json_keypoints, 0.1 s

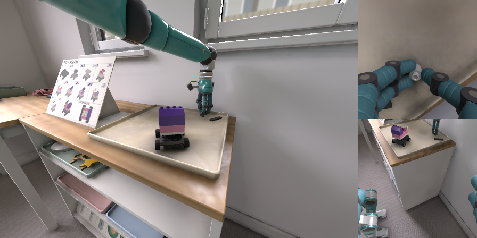R 364 -303 294, 22 82 -52, 97 -23 5, 126, tips 0 -75 146, 12 74 147, -12 74 147. L 664 300 30, 0 1 -100, 58 82 0, 7, tips 0 13 145, 12 -10 146, -12 -12 146. Base. Head 38 22. Camera 172 57 210, 73 57 -37, 62 -79 0
{"right": {"points": [337.4, -402.2, 356.8, 293.0, -286.4, 290.8, 435.0, -320.3, 297.6], "thumb": [0.0, -74.9, 145.6], "index": [11.5, 73.6, 146.7], "middle": [-11.5, 73.6, 146.7]}, "left": {"points": [663.9, 299.2, 150.4, 671.2, 311.0, 30.5, 655.9, 289.2, 30.4], "thumb": [0.0, 12.9, 144.9], "index": [11.5, -9.7, 146.3], "middle": [-11.5, -12.1, 145.9]}, "base": [0.0, 0.0, 0.000], "head": [0.664, 0.384]}

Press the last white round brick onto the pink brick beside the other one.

{"left": {"points": [663.6, 299.1, 157.0, 669.3, 308.3, 37.0, 657.8, 291.9, 36.9], "thumb": [0.0, 1.5, 140.2], "index": [11.5, -1.2, 142.7], "middle": [-11.5, -3.3, 143.0]}, "base": [-0.1, 0.1, 0.000]}
